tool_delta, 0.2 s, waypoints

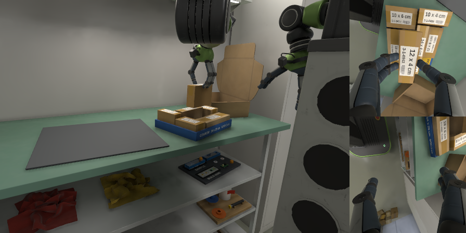R 363 98 682, -18 94 29, -49 -34 80, 126, tips 0 -75 146, 12 74 147, -12 74 147. L 108 85 819, 0 100 0, -73 0 68, 34, tips 0 26 145, 12 -25 146, -12 -25 146. Base. Camera 277, 1 27 96, 100 -4 0

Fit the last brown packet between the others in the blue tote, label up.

Ri500500500m500500500 L499499515500500500485t500493498i500505499m500506499
